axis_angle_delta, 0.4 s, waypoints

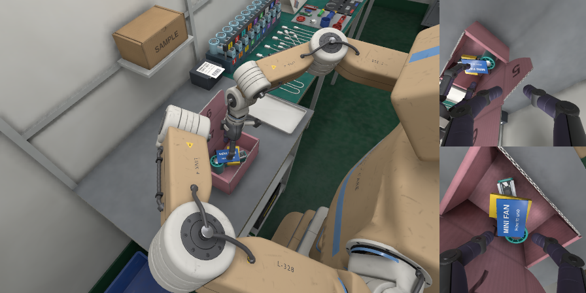R 486 0 921, 16 14 -98, -66 75 0, 55, tips 0 -36 146, 0 36 147. L 521 145 1032, 29 -29 -91, 69 72 -1, 30, tips 0 23 146, 0 -23 147. Base. Camera 179 406 1644, 37 -45 -81, -82 -56 -7

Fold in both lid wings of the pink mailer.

right position: -1.5 -3.9 3.9; rotation: 0.63 -0.71 0.31 3.8; gripper: 3.4; thumb: 0.0 0.9 0.0; index: 0.0 -1.0 0.0
left position: 0.6 -0.6 0.0; rotation: 0.97 -0.22 -0.14 0.1; gripper: 3.0; thumb: 0.0 0.0 0.0; index: 0.0 0.0 0.0
base: 0.0 0.0 0.0
